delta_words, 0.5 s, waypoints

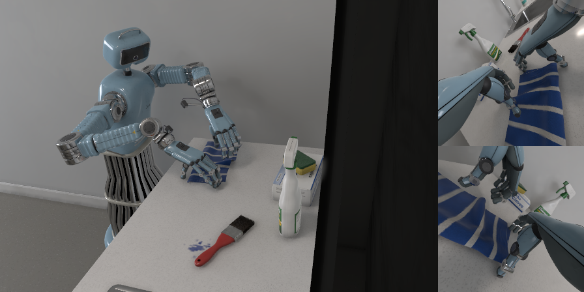R -128 741 1105, -3 100 -4, 93 2 -37, 108, tips 17 24 126, 25 154 127, 7 156 127, -11 156 122, -27 154 104. L -50 694 1216, -3 99 14, -41 -14 90, 59, tips 16 -51 128, 25 -127 127, 7 -127 127, -11 -128 123, -27 -131 106. Camera 758, -4 49 87, 100 8 0

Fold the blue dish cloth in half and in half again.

R right 1 down 5 near 2 tipleft 1t500499500i500501500m499501500r500500500l499502498 L right 1 down 1 open 1t500500500i500500500m500500500r500500500l500500500
